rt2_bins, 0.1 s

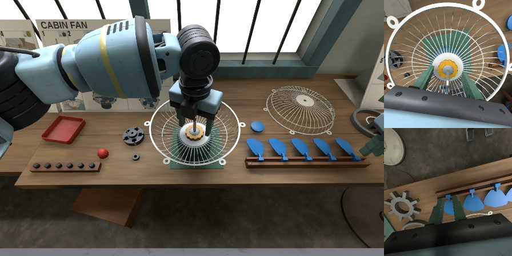R 438 -478 862, -5 0 -100, 1 100 0, 22. L 495 -8 895, -1 0 -100, -41 -91 0, 66. Base. Head 0 52. Camera 203 0 1262, 62 0 -79, 0 -100 0

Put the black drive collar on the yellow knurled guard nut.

0 128 128 128 128 128 128 204 128 132 140 128 127 127 101 128 128 128 128 128
